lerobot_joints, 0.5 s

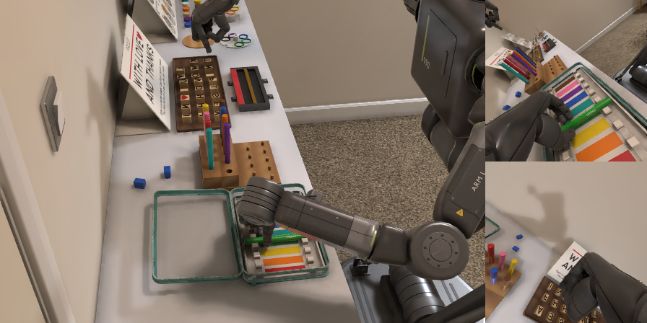R joints 122 50 -118 98 -100 56 -130, 564 -252 252, 0 0 -100, 100 5 0, 0, tips 21 44 80, 18 47 124, 6 44 75, -10 40 67, -22 39 60. L joints 42 37 -35 84 83 -86 -61, 466 198 25, -6 0 -100, -3 100 0, 17, tips 15 -31 125, 24 -62 126, 6 -62 125, -10 -41 59, -22 -40 54. Torso joints 278. Base. Camera 573 1014 851, -6 -79 -61, -100 8 -1
{"right_j1.pos": 122.4, "right_j2.pos": 50.1, "right_j3.pos": -118.0, "right_j4.pos": 98.4, "right_j5.pos": -99.9, "right_j6.pos": 56.2, "right_j7.pos": -130.1, "right_grip.pos": 0, "right_thumb_x.pos": 21.2, "right_thumb_y.pos": 43.9, "right_thumb_z.pos": 80.3, "right_index_x.pos": 17.7, "right_index_y.pos": 47.3, "right_index_z.pos": 124.4, "right_middle_x.pos": 6.0, "right_middle_y.pos": 43.5, "right_middle_z.pos": 74.6, "right_ring_x.pos": -10.2, "right_ring_y.pos": 40.1, "right_ring_z.pos": 66.5, "right_little_x.pos": -22.1, "right_little_y.pos": 38.8, "right_little_z.pos": 59.6, "left_j1.pos": 42.2, "left_j2.pos": 36.7, "left_j3.pos": -35.1, "left_j4.pos": 83.7, "left_j5.pos": 83.5, "left_j6.pos": -86.2, "left_j7.pos": -61.4, "left_grip.pos": 17, "left_thumb_x.pos": 14.9, "left_thumb_y.pos": -30.6, "left_thumb_z.pos": 124.6, "left_index_x.pos": 23.7, "left_index_y.pos": -62.4, "left_index_z.pos": 125.5, "left_middle_x.pos": 5.9, "left_middle_y.pos": -61.8, "left_middle_z.pos": 125.3, "left_ring_x.pos": -10.3, "left_ring_y.pos": -41.0, "left_ring_z.pos": 59.0, "left_little_x.pos": -21.9, "left_little_y.pos": -40.4, "left_little_z.pos": 53.6, "t1.pos": 278.2, "forward.pos": 0.0, "left.pos": 0.0, "turn_left.pos": 0.0}

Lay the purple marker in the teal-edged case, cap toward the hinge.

{"right_j1.pos": 122.5, "right_j2.pos": 50.1, "right_j3.pos": -118.0, "right_j4.pos": 98.5, "right_j5.pos": -99.9, "right_j6.pos": 56.2, "right_j7.pos": -130.1, "right_grip.pos": 0, "right_thumb_x.pos": 21.4, "right_thumb_y.pos": 44.6, "right_thumb_z.pos": 80.3, "right_index_x.pos": 17.3, "right_index_y.pos": 47.9, "right_index_z.pos": 124.1, "right_middle_x.pos": 6.0, "right_middle_y.pos": 43.5, "right_middle_z.pos": 74.5, "right_ring_x.pos": -10.4, "right_ring_y.pos": 39.9, "right_ring_z.pos": 67.0, "right_little_x.pos": -21.6, "right_little_y.pos": 38.7, "right_little_z.pos": 60.3, "left_j1.pos": 42.2, "left_j2.pos": 38.3, "left_j3.pos": -33.8, "left_j4.pos": 100.0, "left_j5.pos": 77.5, "left_j6.pos": -81.9, "left_j7.pos": -53.1, "left_grip.pos": 20, "left_thumb_x.pos": 14.9, "left_thumb_y.pos": -29.6, "left_thumb_z.pos": 124.4, "left_index_x.pos": 23.7, "left_index_y.pos": -64.5, "left_index_z.pos": 125.6, "left_middle_x.pos": 5.9, "left_middle_y.pos": -64.1, "left_middle_z.pos": 125.3, "left_ring_x.pos": -10.2, "left_ring_y.pos": -40.3, "left_ring_z.pos": 65.7, "left_little_x.pos": -22.0, "left_little_y.pos": -40.1, "left_little_z.pos": 57.8, "t1.pos": 278.2, "forward.pos": 0.2, "left.pos": -0.1, "turn_left.pos": 0.0}
